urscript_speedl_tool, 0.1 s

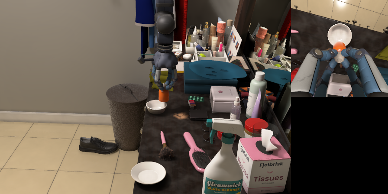R 74 601 1293, 0 100 0, 58 0 81, 18, tips 0 -17 146, 17 -1 146, 0 17 146, -17 0 146. Base. Camera 720, 0 45 89, 100 0 0

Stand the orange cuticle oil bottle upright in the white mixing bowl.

speedl(in_tool([0.000, 0.000, 0.000, 0.00, 0.00, 0.00]), a=5)
rq_move(250)
set_thumb([0.000, 0.000, 0.000])
set_index([0.000, 0.000, 0.000])
set_middle([0.000, 0.000, 0.000])
set_ring([0.000, 0.000, 0.000])
set_base([0.001, -0.013, -0.10])
